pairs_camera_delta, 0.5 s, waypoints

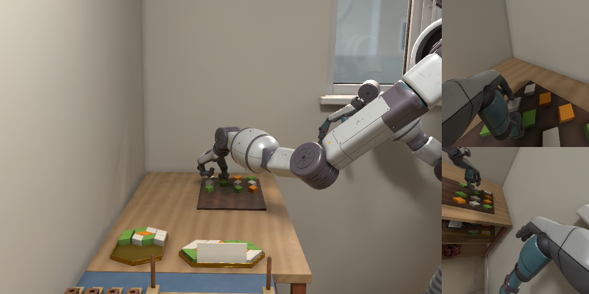R 497 -22 2056, -1 98 20, -83 -12 55, 119, tips 21 -14 152, 30 130 154, 6 130 155. L -25 128 1975, 18 84 52, 89 10 -45, 19, tips 24 -31 134, 25 -86 136, 9 -55 93. Base. Camera 1384, 1 -98 -20

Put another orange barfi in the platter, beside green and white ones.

R: position x=+0 y=+0 z=+0 rotation rx=-0.1 ry=+0.0 rz=+0.1 thumb thumb_x=+0 thumb_y=+0 thumb_z=+0 | L: position x=+39 y=-7 z=+89 rotation rx=+0.0 ry=+3.5 rz=+1.3 grip=-1 thumb thumb_x=+0 thumb_y=+0 thumb_z=+0 index index_x=+0 index_y=+0 index_z=+0 middle middle_x=-1 middle_y=+0 middle_z=+0 | base forward=+0 left=+0 turn_left=+0.0
